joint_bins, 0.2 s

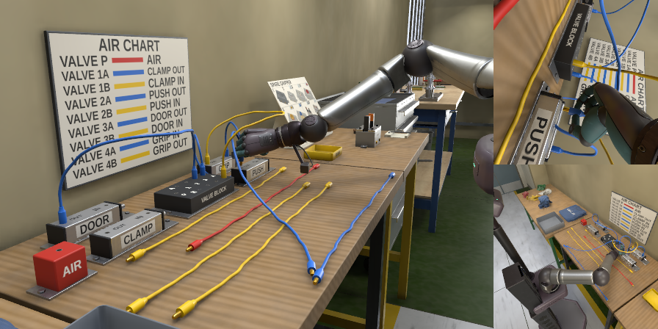R joints 42 79 57 86 -19 -24 -116, 774 -16 80, 84 -34 -43, 42 90 11, 3, tips 16 34 106, 18 58 109, 6 45 62, -10 43 56, -22 42 51. Torso joints 719. Base. Camera 167 1091 366, 45 -86 -24, -89 -46 -2

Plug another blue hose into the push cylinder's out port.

128 128 128 128 128 128 128 0 128 128 128 128 128 128 128 128 128 128 128 128 128 128 128 128 128 128 128
